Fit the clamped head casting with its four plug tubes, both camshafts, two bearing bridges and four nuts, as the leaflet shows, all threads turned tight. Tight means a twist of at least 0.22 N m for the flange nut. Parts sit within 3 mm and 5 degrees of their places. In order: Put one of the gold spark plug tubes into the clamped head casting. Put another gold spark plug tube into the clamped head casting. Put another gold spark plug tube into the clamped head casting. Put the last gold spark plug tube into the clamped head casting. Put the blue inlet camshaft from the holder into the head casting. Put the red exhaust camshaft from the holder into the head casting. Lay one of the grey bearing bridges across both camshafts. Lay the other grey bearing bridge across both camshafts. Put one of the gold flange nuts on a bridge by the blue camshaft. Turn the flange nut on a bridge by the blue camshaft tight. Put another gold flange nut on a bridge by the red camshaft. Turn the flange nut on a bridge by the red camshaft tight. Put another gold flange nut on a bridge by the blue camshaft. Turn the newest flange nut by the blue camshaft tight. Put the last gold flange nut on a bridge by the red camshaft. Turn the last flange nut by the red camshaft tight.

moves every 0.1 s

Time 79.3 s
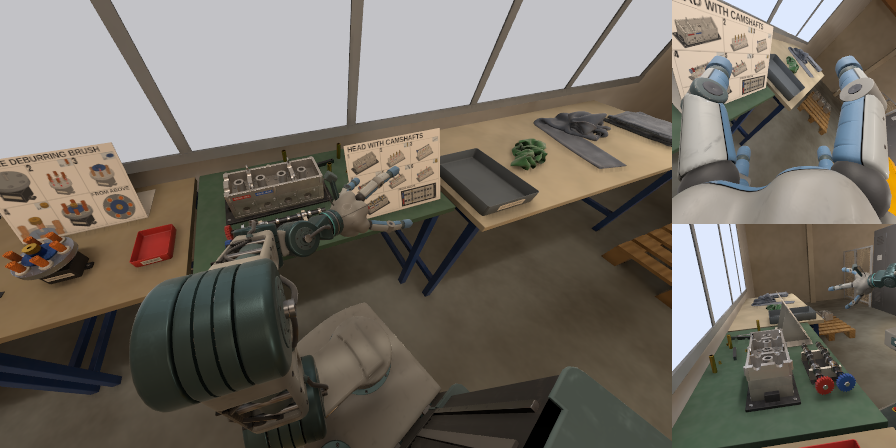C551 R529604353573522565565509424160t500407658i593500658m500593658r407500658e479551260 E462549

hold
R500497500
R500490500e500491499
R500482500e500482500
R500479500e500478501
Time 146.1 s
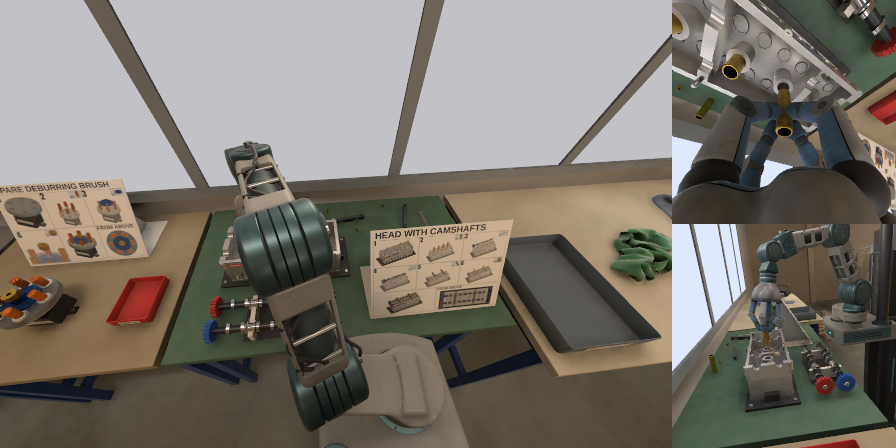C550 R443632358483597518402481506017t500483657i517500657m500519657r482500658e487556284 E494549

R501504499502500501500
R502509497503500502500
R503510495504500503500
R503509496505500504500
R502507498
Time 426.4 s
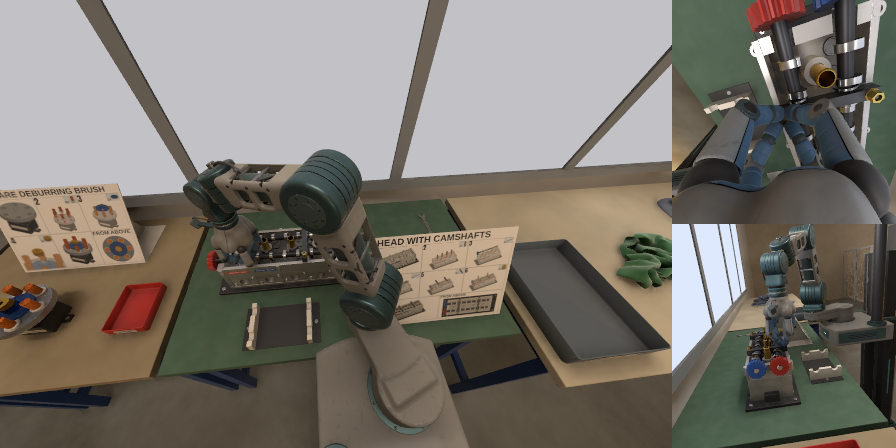C550 R434644337500600500587500549006t500489656i512500657m500514657r486500656e496555308 E494549

R502499501500556500500t500507496i489500494m500488494r511500494e500500498
R502499500500552500500t500499500i501500500m500501500r499500500
R502499500500533500500t500497500i503500500m500503500r497500500
Rt500496500i505500500m500505500r496500500
Rt500493500i507500500m500507500r493500500
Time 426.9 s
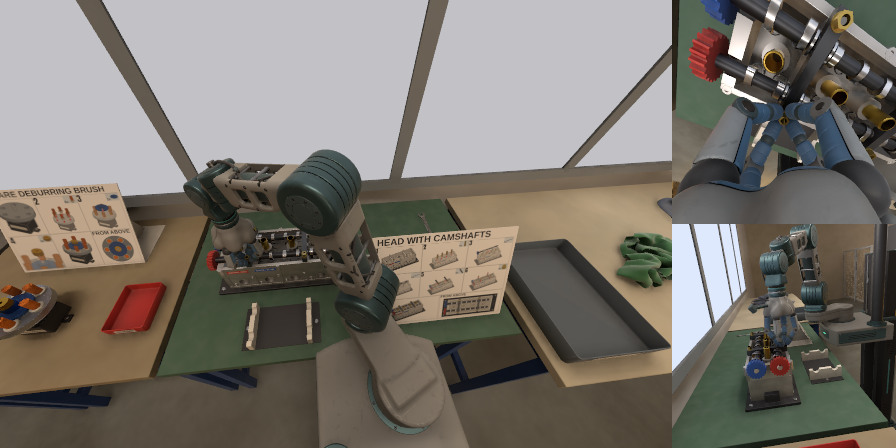C550 R434643337500600500598500480012t500485657i516500657m500516657r483500657e496555307 E494549

Rt500492500m500505500
Rt500495500r498500500
R499500500500486500500i501500500
R500500500500463500500r501500500
R500500500500448500500
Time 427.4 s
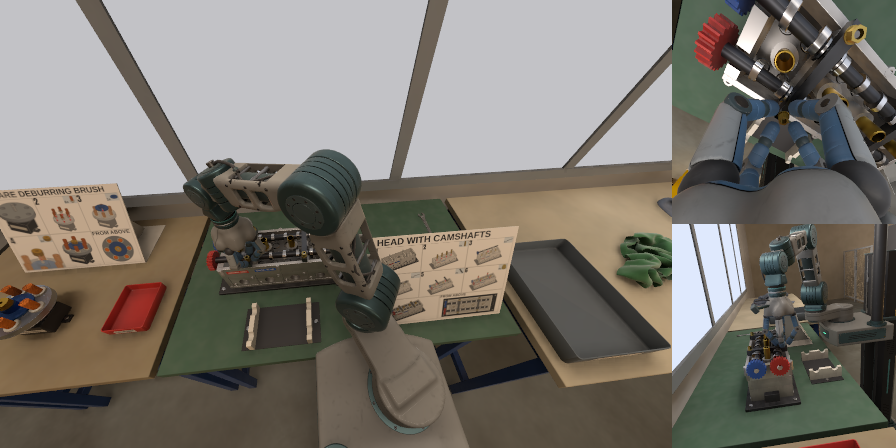C550 R434643337500600500600500506024t500478657i521500657m500522657r478500657e496555307 E494549

R500500500500444500500
R500499500500444500500
R500499500500444500500
R500500500500445500500
R500500500500445500500
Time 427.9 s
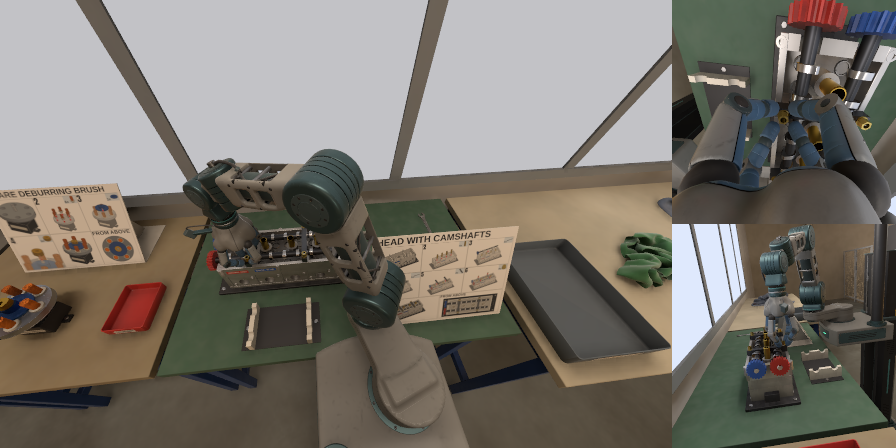C550 R434643337500600500544500590024t500478657i521500657m500522657r478500657e497556309 E494549

R500500500500444500500
R500500500500444500500
R500500500500444500500
R500500500500444500500
R500500500500444500500
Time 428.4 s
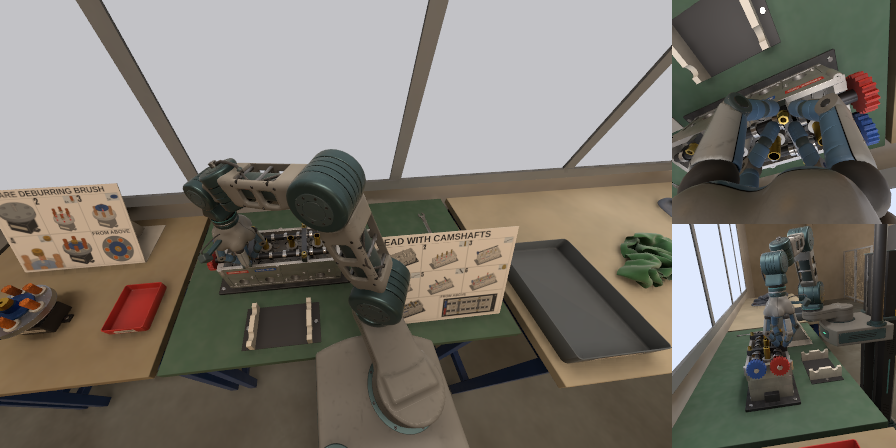C550 R434643337500600500444499583024t500478657i521500657m500522657r478500657e498557310 E494549

R501500500500445499500
R500500500500445499500
R500500500500444500500
R500500500500444500500
R500500500500444500500
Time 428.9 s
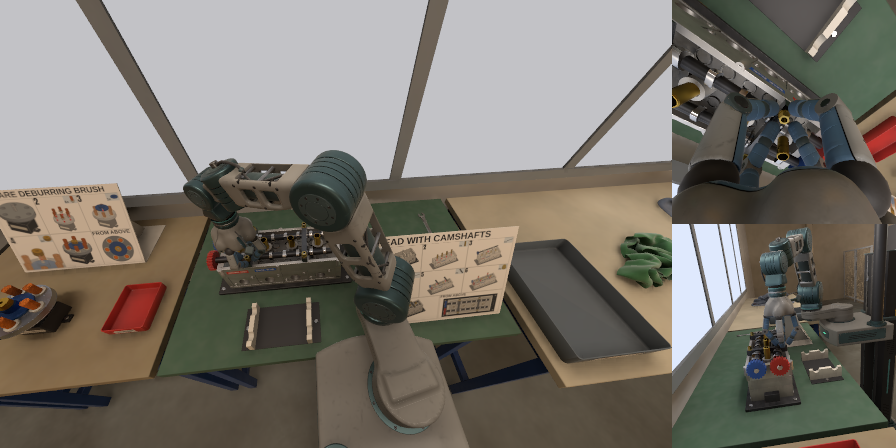C550 R434643337500600500400500492024t500478657i521500657m500522657r478500657e499558311 E494549

R500500500500444500500
R500500500500445500500
R501499500500445500500e503505504
R500499499500444500500
R501500500500444500500
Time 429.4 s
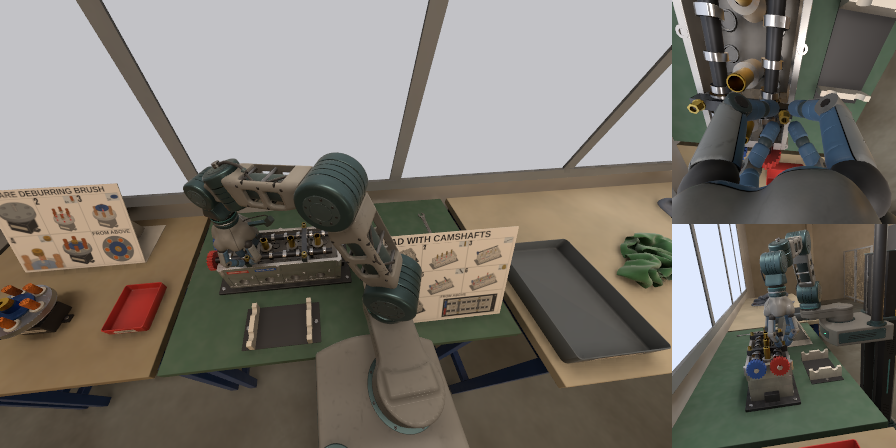C550 R434643337500600500457500410024t500478657i521500657m500522657r478500657e500560313 E494549

R500500500500444500500
R500500500500444500500
R500500500500445500500i499500500
R500500500500445500500t500504500i495500500m500496500r504500500
R500500500500444500500
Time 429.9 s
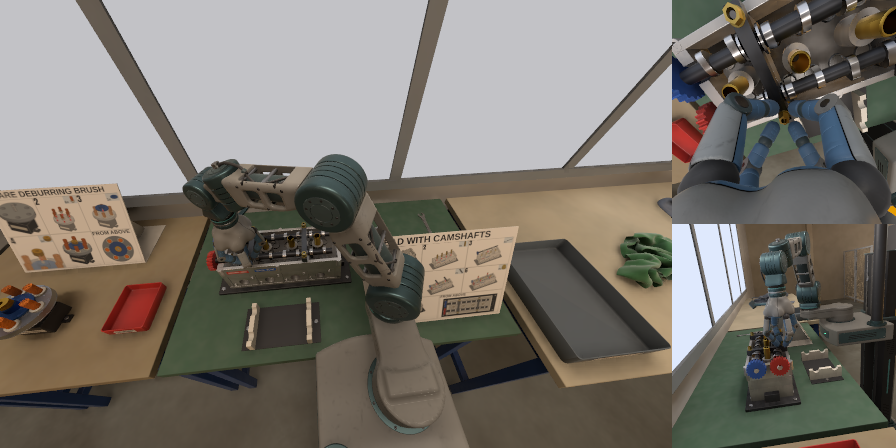C550 R434643337500600500548500412024t500478657i521500657m500522657r478500657e500561313 E494549

R500500500500459501500i495500500m500496500
R500500500500482501500t500504500i495500500m500496500r504500500
R500500500500496500500i495500500m500496500r504500500
Rt500504500i495500500m500496500
R500500500t500504501i499500500m500501500r504500501
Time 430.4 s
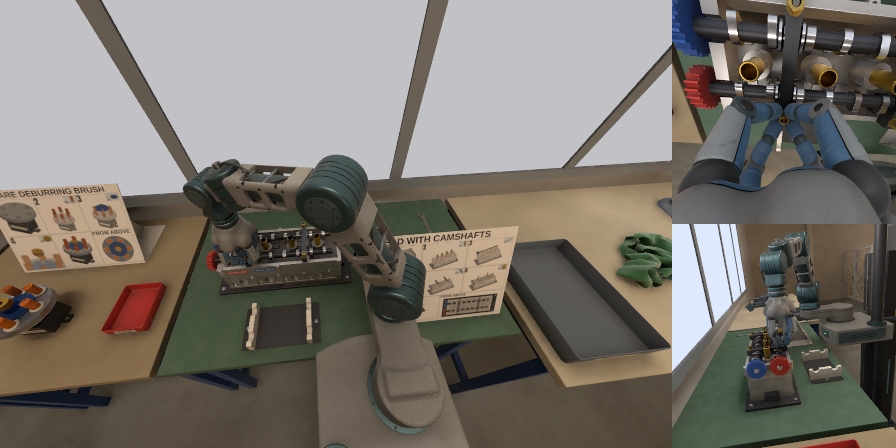C550 R434643337500600500583500445013t500484657i514500658m500516658r484500657e500561313 E494549

Rt500500501i498500499m500499499r499500500
R500500500500505500500t500510494i481500489m500482490r517500490
R500500500500525500500t500519487i467500478m500467479r530500479
R500500500500546500500i469500479m500469480
R500499500500555500500t500518488i469500478m500469479r530500479
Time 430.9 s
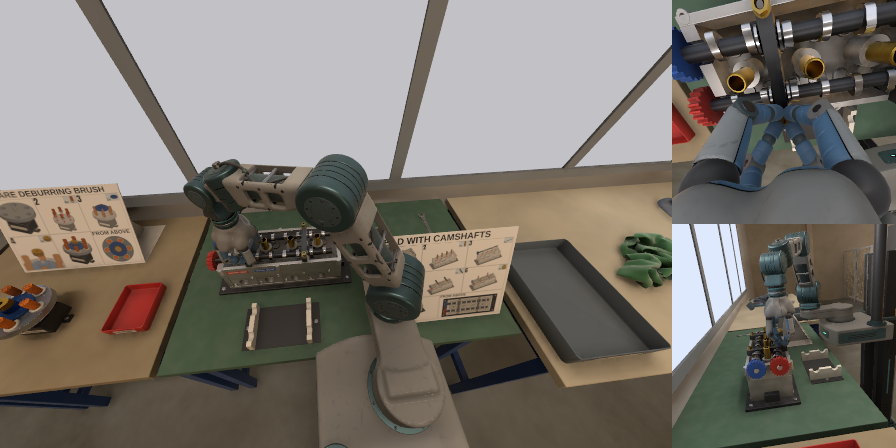C550 R434643337500600500558500419008t500487656i512500657m500514657r486500657e500561313 E494549

R499499500500556500500t500521486i466500474m500466475r534500475
R499499500500556500500t500523484i463500470m500463471r537500471
R499499500501556500500t500524483i461500468m500461469r538500469
R499499500501556500500
R499499500500556500500
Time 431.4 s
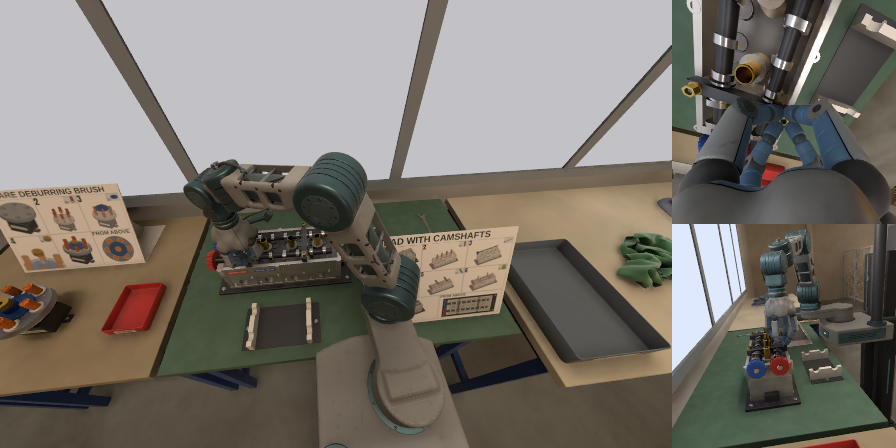C550 R434644337500600500458500409008t500487655i511500657m500514656r486500656e499559312 E494549

R499499501500556500500e500501501
R499499501500556500500
R499499501500556500500
R499499501500556500500
R499499501501556500500
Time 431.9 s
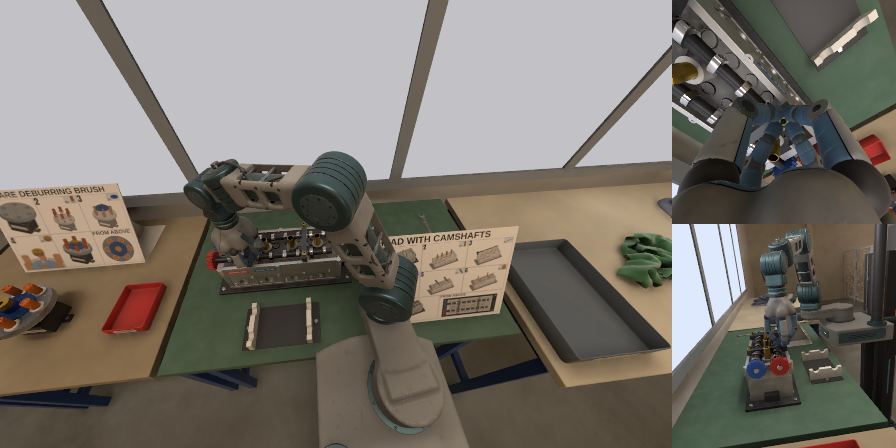C550 R434644336500600500402500481008t500487655i511500657m500514656r486500656e499559312 E494549

R499499501501556500500
R500499502500556500500
R500499502500556500500
R500499502500556500500
R501499502500556500500
